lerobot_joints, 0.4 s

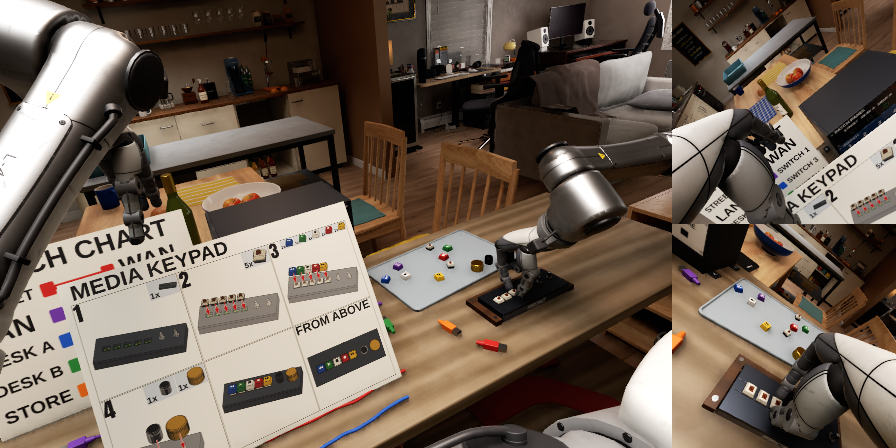R joints 77 60 -59 133 -119 93 -95, 483 -125 38, 0 0 -100, 100 2 0, 4, tips 16 35 134, 18 61 135, 7 49 69, -11 46 61. L joints 62 91 -13 111 92 -100 38, 534 453 333, 0 0 -100, -100 0 0, 104, tips 9 10 133, 25 -112 135, 7 -113 135, -11 -113 131. Torso joints 540. Base. Camera -8 359 516, 86 -26 -43, -34 -93 -13
{"right_j1.pos": 76.8, "right_j2.pos": 59.7, "right_j3.pos": -58.7, "right_j4.pos": 132.6, "right_j5.pos": -118.8, "right_j6.pos": 93.1, "right_j7.pos": -95.0, "right_grip.pos": 4, "right_thumb_x.pos": 16.0, "right_thumb_y.pos": 35.1, "right_thumb_z.pos": 134.0, "right_index_x.pos": 17.8, "right_index_y.pos": 61.3, "right_index_z.pos": 134.9, "right_middle_x.pos": 7.5, "right_middle_y.pos": 48.8, "right_middle_z.pos": 68.9, "right_ring_x.pos": -10.9, "right_ring_y.pos": 46.5, "right_ring_z.pos": 60.6, "left_j1.pos": 62.1, "left_j2.pos": 90.6, "left_j3.pos": -12.7, "left_j4.pos": 110.8, "left_j5.pos": 92.2, "left_j6.pos": -100.2, "left_j7.pos": 38.1, "left_grip.pos": 100, "left_thumb_x.pos": 8.8, "left_thumb_y.pos": 9.9, "left_thumb_z.pos": 133.1, "left_index_x.pos": 24.9, "left_index_y.pos": -112.5, "left_index_z.pos": 134.8, "left_middle_x.pos": 6.5, "left_middle_y.pos": -112.6, "left_middle_z.pos": 135.3, "left_ring_x.pos": -11.4, "left_ring_y.pos": -113.2, "left_ring_z.pos": 131.3, "t1.pos": 540.4, "forward.pos": 0.0, "left.pos": 0.0, "turn_left.pos": 0.0}

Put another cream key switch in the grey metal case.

{"right_j1.pos": 77.9, "right_j2.pos": 59.9, "right_j3.pos": -57.9, "right_j4.pos": 132.5, "right_j5.pos": -117.1, "right_j6.pos": 93.7, "right_j7.pos": -95.1, "right_grip.pos": 9, "right_thumb_x.pos": 15.1, "right_thumb_y.pos": 31.8, "right_thumb_z.pos": 134.0, "right_index_x.pos": 17.2, "right_index_y.pos": 67.8, "right_index_z.pos": 134.8, "right_middle_x.pos": 7.5, "right_middle_y.pos": 48.7, "right_middle_z.pos": 70.9, "right_ring_x.pos": -10.9, "right_ring_y.pos": 45.5, "right_ring_z.pos": 64.1, "left_j1.pos": 62.0, "left_j2.pos": 90.7, "left_j3.pos": -12.7, "left_j4.pos": 110.9, "left_j5.pos": 92.3, "left_j6.pos": -100.1, "left_j7.pos": 38.1, "left_grip.pos": 100, "left_thumb_x.pos": 8.8, "left_thumb_y.pos": 9.9, "left_thumb_z.pos": 133.1, "left_index_x.pos": 24.9, "left_index_y.pos": -112.5, "left_index_z.pos": 134.8, "left_middle_x.pos": 6.5, "left_middle_y.pos": -112.6, "left_middle_z.pos": 135.3, "left_ring_x.pos": -11.4, "left_ring_y.pos": -113.2, "left_ring_z.pos": 131.3, "t1.pos": 540.4, "forward.pos": -0.1, "left.pos": 0.1, "turn_left.pos": 0.0}
